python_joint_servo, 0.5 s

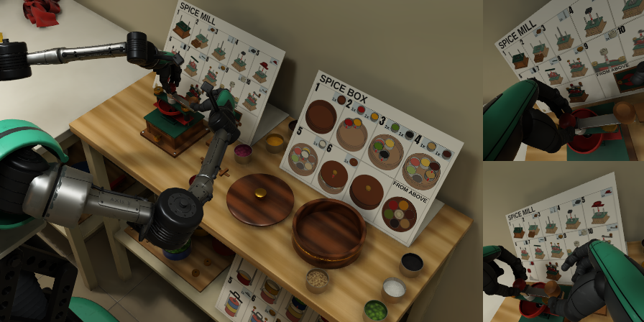R joints 52 45 -63 79 114 -24 17, 597 -94 196, 0 88 -47, 100 -1 0, 29, tips 15 16 124, 15 77 125, 6 43 74, -10 40 66, -21 39 59. L joints 62 13 -64 76 23 -87 72, 594 25 184, 2 -3 -100, -94 -34 -1, 18, tips 15 -31 124, 24 -63 125, 7 -64 125, -10 -43 56, -22 -42 51. Torso joints 414. Base. Camera -247 -970 1231, 52 45 -72, 66 -75 0
right.servo_j([0.904, 0.782, -1.104, 1.379, 1.996, -0.424, 0.305])
right.gripper.move(0.029)
right.move_thumb(0.015, 0.016, 0.124)
right.move_index(0.015, 0.077, 0.125)
right.move_middle(0.006, 0.043, 0.074)
right.move_ring(-0.010, 0.040, 0.066)
right.move_little(-0.021, 0.039, 0.059)
left.servo_j([1.089, 0.220, -1.113, 1.327, 0.399, -1.518, 1.264])
left.gripper.move(0.018)
left.move_thumb(0.015, -0.031, 0.124)
left.move_index(0.024, -0.063, 0.125)
left.move_middle(0.007, -0.064, 0.125)
left.move_ring(-0.010, -0.043, 0.056)
left.move_little(-0.022, -0.042, 0.051)
torso.move(0.414)
base.move(0.000, 0.000, 0.000)

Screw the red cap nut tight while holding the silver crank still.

right.servo_j([0.907, 0.724, -1.137, 1.353, 1.953, -0.381, 0.334])
right.move_thumb(0.016, 0.016, 0.124)
left.servo_j([1.093, 0.225, -1.125, 1.315, 0.422, -1.483, 1.172])
left.gripper.move(0.003)
left.move_thumb(0.016, -0.041, 0.121)
left.move_index(0.023, -0.058, 0.124)
left.move_middle(0.007, -0.060, 0.123)
left.move_ring(-0.010, -0.042, 0.056)
